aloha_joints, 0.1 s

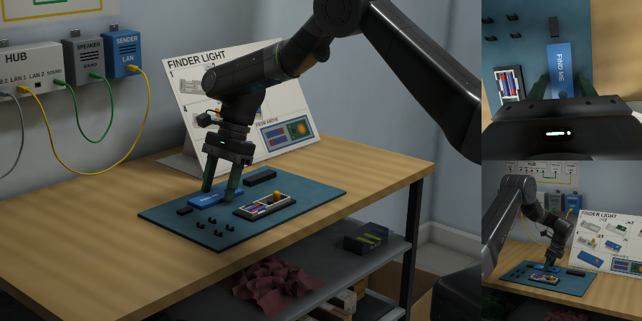R joints -18 67 46 23 67 -96, 703 230 25, -10 34 -93, 96 27 0, 60. Torso joints 452. Camera -533 878 602, 82 -47 -34, -50 -87 0
[-0.314, 1.169, 0.810, 0.397, 1.175, -1.683, 0.55, 0.452]

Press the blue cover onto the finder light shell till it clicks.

[-0.314, 1.169, 0.809, 0.396, 1.177, -1.683, 0.18, 0.452]
